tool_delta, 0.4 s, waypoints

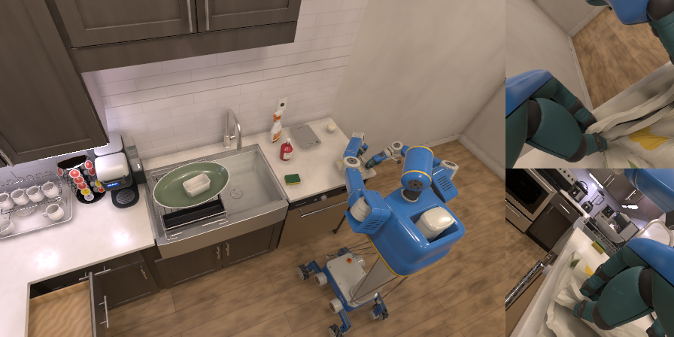R 894 1521 1327, -41 90 -15, -85 -44 -30, 2, tips 14 37 124, 20 54 126, 5 54 126. L 853 1520 1438, -6 100 -4, -85 -7 -53, 2, tips 14 -35 125, 18 -52 125, 5 -53 124. Base. Camera 2475, 5 77 64, 100 -7 0

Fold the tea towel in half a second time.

R500500500500500500539t502483500i501520499m499519498 L500500500500500500538t501515500i504479500m499480502
